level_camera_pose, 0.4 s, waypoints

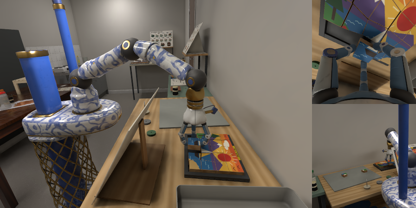R 131 383 574, -1 100 2, -17 2 -98, 49, tips 0 -29 146, 30 16 147, -30 16 146. Base. Camera 448, -2 35 94, 100 6 0
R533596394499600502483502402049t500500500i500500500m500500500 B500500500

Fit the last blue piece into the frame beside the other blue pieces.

R533597394500600502482502402034t500503499i490498498m510498497
